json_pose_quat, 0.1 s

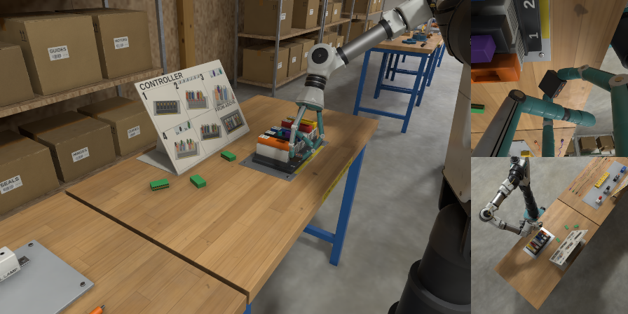R 311 -384 939, 14 46 -88, -64 72 28, 50, tips 0 53 154, 19 7 198, -19 8 198. Base. Camera 288 504 1398, 20 -86 -48, -97 -24 2
{"arm": {"position": [0.311, -0.384, 0.939], "rotation": [0.144, -0.315, 0.916, 0.202], "gripper": 0.050, "thumb": [0.000, 0.053, 0.154], "index": [0.019, 0.007, 0.198], "middle": [-0.019, 0.008, 0.198]}, "base": [0.000, 0.000, 0.000]}

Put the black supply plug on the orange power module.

{"arm": {"position": [0.316, -0.394, 0.953], "rotation": [0.120, -0.171, 0.941, 0.268], "gripper": 0.035, "index": [0.007, 0.006, 0.195], "middle": [-0.008, 0.007, 0.195]}}
